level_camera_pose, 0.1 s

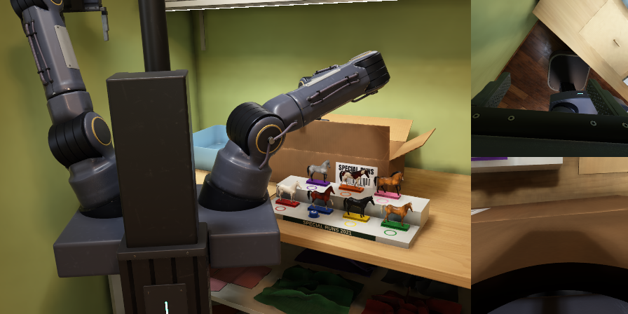R 225 469 1478, -3 100 -5, -86 0 52, 33. L -447 61 1437, 0 100 0, 100 0 4, 110. Base. Camera 565, -1 30 95, 100 4 0
R556617620497600495414500552033 L388515609500600500600500504110 B500500500

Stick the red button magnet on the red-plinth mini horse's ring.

R556617620497600496414500552021
